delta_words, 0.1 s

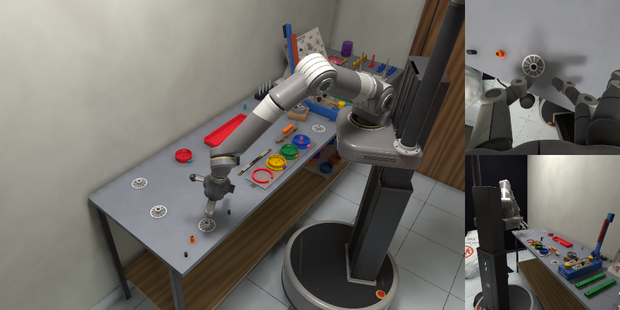R -79 1047 994, -17 98 14, 24 -10 97, 36, tips 0 -30 176, 30 125 157, 0 29 178, -30 123 158. Base. Camera 1949, 0 62 78, 100 0 0

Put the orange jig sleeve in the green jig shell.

R left 37 down 3 near 45 ccw 1 tipleft 1 open 1t500501500i500500500m500500500r500501499 B500500500
